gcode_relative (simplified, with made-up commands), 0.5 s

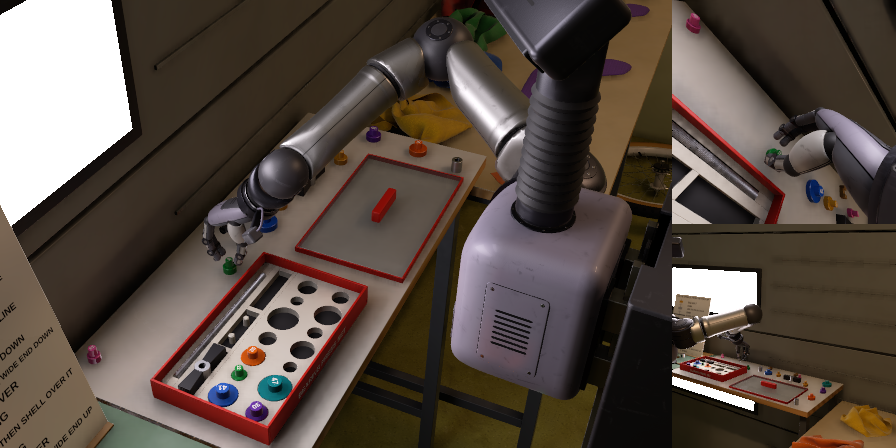R 524 -70 61, 0 1 -100, 100 -1 0, 21, tips 12 23 105, 20 56 105, 5 56 105, -9 34 55. Base. Camera -87 762 914, 36 -70 -61, -89 -46 0

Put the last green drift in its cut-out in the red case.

G91 G1 X9.7 Y-13.8 Z-11.1 A0.2 B0.1 C-2.2 S20.9
